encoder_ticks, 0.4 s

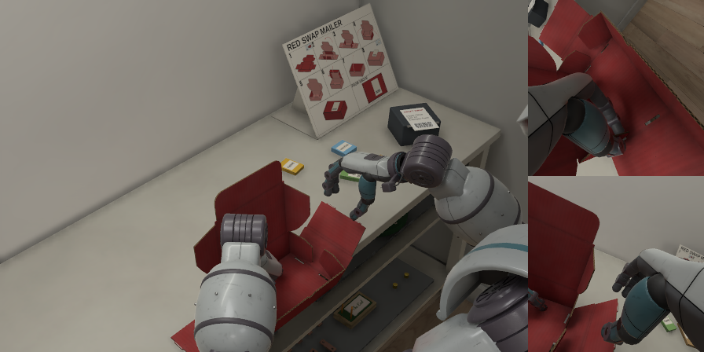R joints 37 24 -17 136 7 -88 38, 630 -154 174, 27 13 -95, 96 -12 26, 61, tips 21 17 154, 30 98 154, 6 98 155. L joints 63 36 -47 108 53 -80 -46, 671 122 31, 28 31 -91, -4 95 31, 65, tips 18 -33 155, 29 -51 145, 3 -185 131. Torso joints 444. Base. Camera -90 835 1154, 56 -57 -60, -71 -70 0
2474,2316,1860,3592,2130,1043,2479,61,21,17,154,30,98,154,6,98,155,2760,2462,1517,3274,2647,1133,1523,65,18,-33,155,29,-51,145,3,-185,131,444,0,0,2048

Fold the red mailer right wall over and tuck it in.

2461,2189,1908,3522,2108,1019,2640,61,21,17,154,30,98,154,6,99,155,2780,2445,1484,3255,2609,1087,1538,50,19,-46,154,29,-42,139,7,-176,140,443,0,0,2048
